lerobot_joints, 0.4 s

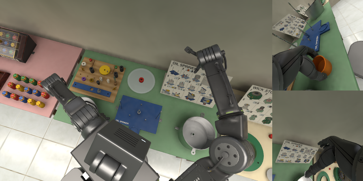R joints 133 4 -116 68 106 -69 60, 591 34 1417, 0 0 -100, 100 0 0, 81, tips 13 -10 103, 18 89 104, 3 90 105, -11 90 102, -24 88 86. L joints -8 73 -86 110 110 37 -64, 121 286 833, 1 0 -100, -86 51 0, 52, tips 13 -6 105, 20 -70 106, 5 -70 106, -8 -34 55, -18 -33 50. Torso joints 916. Base. Camera 105 -12 2055, 27 23 -93, 71 -70 3
{"right_j1.pos": 133.0, "right_j2.pos": 3.8, "right_j3.pos": -116.2, "right_j4.pos": 68.3, "right_j5.pos": 106.0, "right_j6.pos": -68.7, "right_j7.pos": 60.2, "right_grip.pos": 100, "right_thumb_x.pos": 12.5, "right_thumb_y.pos": -10.4, "right_thumb_z.pos": 103.3, "right_index_x.pos": 17.8, "right_index_y.pos": 89.0, "right_index_z.pos": 104.3, "right_middle_x.pos": 3.3, "right_middle_y.pos": 89.6, "right_middle_z.pos": 105.3, "right_ring_x.pos": -10.6, "right_ring_y.pos": 89.9, "right_ring_z.pos": 102.2, "right_little_x.pos": -23.7, "right_little_y.pos": 87.8, "right_little_z.pos": 85.8, "left_j1.pos": -7.5, "left_j2.pos": 73.1, "left_j3.pos": -86.4, "left_j4.pos": 110.0, "left_j5.pos": 109.5, "left_j6.pos": 37.5, "left_j7.pos": -63.7, "left_grip.pos": 65, "left_thumb_x.pos": 12.9, "left_thumb_y.pos": -5.5, "left_thumb_z.pos": 104.7, "left_index_x.pos": 19.7, "left_index_y.pos": -70.3, "left_index_z.pos": 105.6, "left_middle_x.pos": 5.2, "left_middle_y.pos": -69.9, "left_middle_z.pos": 105.7, "left_ring_x.pos": -8.2, "left_ring_y.pos": -33.6, "left_ring_z.pos": 55.4, "left_little_x.pos": -18.2, "left_little_y.pos": -32.7, "left_little_z.pos": 50.3, "t1.pos": 915.7, "forward.pos": 0.0, "left.pos": 0.0, "turn_left.pos": 0.0}

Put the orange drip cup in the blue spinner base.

{"right_j1.pos": 133.0, "right_j2.pos": 3.8, "right_j3.pos": -116.2, "right_j4.pos": 68.4, "right_j5.pos": 106.0, "right_j6.pos": -68.7, "right_j7.pos": 60.2, "right_grip.pos": 100, "right_thumb_x.pos": 12.5, "right_thumb_y.pos": -10.3, "right_thumb_z.pos": 103.3, "right_index_x.pos": 17.8, "right_index_y.pos": 89.0, "right_index_z.pos": 104.3, "right_middle_x.pos": 3.3, "right_middle_y.pos": 89.6, "right_middle_z.pos": 105.3, "right_ring_x.pos": -10.6, "right_ring_y.pos": 89.9, "right_ring_z.pos": 102.2, "right_little_x.pos": -23.7, "right_little_y.pos": 87.8, "right_little_z.pos": 85.8, "left_j1.pos": -7.7, "left_j2.pos": 74.8, "left_j3.pos": -86.4, "left_j4.pos": 112.4, "left_j5.pos": 110.3, "left_j6.pos": 37.9, "left_j7.pos": -64.6, "left_grip.pos": 45, "left_thumb_x.pos": 13.3, "left_thumb_y.pos": -17.6, "left_thumb_z.pos": 104.1, "left_index_x.pos": 19.7, "left_index_y.pos": -66.1, "left_index_z.pos": 105.5, "left_middle_x.pos": 5.2, "left_middle_y.pos": -63.9, "left_middle_z.pos": 104.8, "left_ring_x.pos": -8.2, "left_ring_y.pos": -33.6, "left_ring_z.pos": 53.4, "left_little_x.pos": -17.2, "left_little_y.pos": -32.7, "left_little_z.pos": 48.8, "t1.pos": 915.8, "forward.pos": -0.1, "left.pos": -0.3, "turn_left.pos": 0.0}
